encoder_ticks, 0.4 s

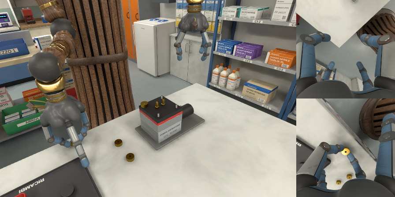R joints -98 16 96 94 -16 -92 -113, 519 -92 21, 0 0 -100, -41 91 0, 20, tips 0 -20 178, 133 0 168, 0 20 178, -134 0 167. L joints -42 -55 52 137 40 -95 123, 258 461 199, 0 0 -100, 40 -92 0, 126, tips 0 73 179, 73 0 179, 0 -73 179, -73 0 178. Torso joints 601. Camera 1040 97 472, -84 15 -52, 21 98 -5
935,2235,3138,3117,1863,999,765,20,0,-20,178,133,0,168,0,20,178,-134,0,167,1567,1427,2644,3608,2506,968,3447,126,0,73,179,73,0,179,0,-73,179,-73,0,178,601

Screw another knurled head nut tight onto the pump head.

934,2237,3128,3161,1860,954,763,5,0,-12,174,125,0,173,0,7,171,-121,0,175,1567,1427,2644,3608,2506,968,3447,126,0,73,179,73,0,179,0,-73,179,-73,0,178,601
